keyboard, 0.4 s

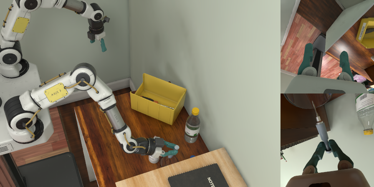R 138 1296 812, 94 34 9, -9 -1 100, 8. L -200 1224 1356, 0 100 0, 69 0 -72, 72. Camera 1488, 0 76 65, 100 0 0

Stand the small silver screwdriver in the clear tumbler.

R> a8 f51 x8
